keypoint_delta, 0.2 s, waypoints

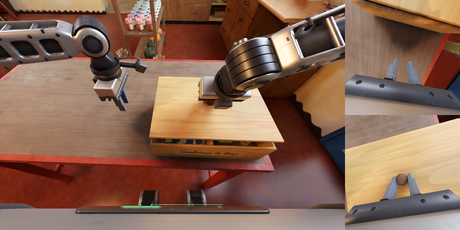R 123 300 275, 1 88 47, 100 0 -4, 27. L -165 329 283, 0 100 0, -4 0 -100, 25. Base. Head 0 54. Camera 1251, 0 81 58, 100 0 0

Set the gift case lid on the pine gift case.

R499504493510500500490500501 L500500500 B500500500 E500499
